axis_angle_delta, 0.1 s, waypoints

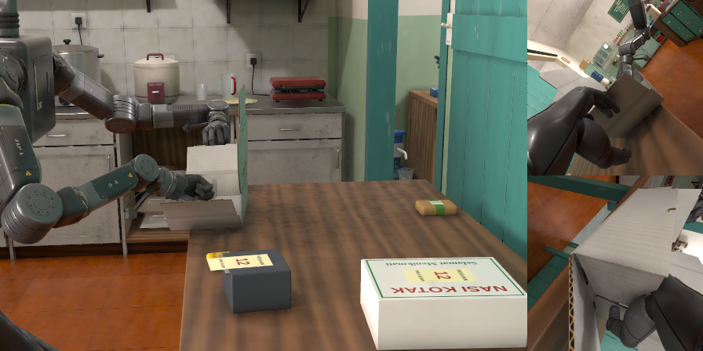R 492 -101 41, 84 -18 -51, 16 98 -9, 0, tips 16 34 107, 20 49 105, 7 45 63, -10 43 56, -22 41 51. L 494 256 98, 14 -59 -79, 23 80 -56, 56, tips 14 -11 124, 24 -82 125, 6 -82 125, -10 -40 66, -21 -39 60. Base. Camera 505 -1779 543, 6 97 -24, 100 -7 -1

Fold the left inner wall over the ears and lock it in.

right position: 0.0 -0.1 -0.4; rotation: -0.26 -0.95 -0.16 0.5; gripper: 0.1; thumb: 0.1 0.9 -0.5; index: 0.2 -0.7 -0.5; middle: 0.0 0.1 0.1; ring: 0.0 0.0 0.0; little: 0.1 0.0 0.1
left position: 0.1 -4.7 2.5; rotation: 0.74 0.55 0.39 0.8; gripper: 5.7; thumb: 0.0 0.1 0.0; index: 0.1 0.0 0.0; middle: 0.0 -0.1 0.0; ring: 0.0 0.0 0.0; little: 0.0 0.0 0.0
base: 0.0 0.0 0.0
